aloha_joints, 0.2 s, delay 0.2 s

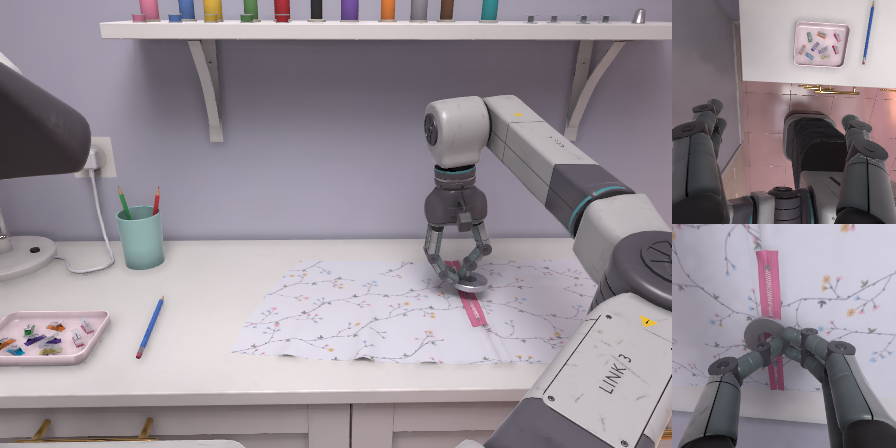R joints 133 52 -91 63 -93 105 100, 745 -427 44, 0 -11 -99, 0 99 -11, 0, tips 0 -10 144, 12 7 145, -12 7 145. L joints 167 62 -92 104 -62 116 -41, 488 270 256, 18 0 -98, 0 -100 0, 126, tips 0 75 145, 12 -74 147, -12 -74 147. Torso joints 27. Camera 13 -216 433, 92 -2 -38, -2 -100 0
[2.922, 1.078, -1.602, 1.821, -1.082, 2.023, -0.717, 1.00, 0.000, 0.075, 0.145, 0.012, -0.074, 0.147, -0.012, -0.074, 0.147, 2.317, 0.908, -1.584, 1.103, -1.624, 1.825, 1.746, 0.00, 0.000, -0.010, 0.144, 0.012, 0.007, 0.145, -0.012, 0.007, 0.145, 0.027]

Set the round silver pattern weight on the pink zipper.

[2.922, 1.078, -1.602, 1.821, -1.082, 2.023, -0.717, 1.00, 0.000, 0.075, 0.145, 0.012, -0.074, 0.147, -0.012, -0.074, 0.147, 2.309, 0.908, -1.584, 1.110, -1.625, 1.819, 1.752, 0.00, 0.000, 0.011, 0.131, 0.012, -0.009, 0.137, -0.012, -0.010, 0.137, 0.027]
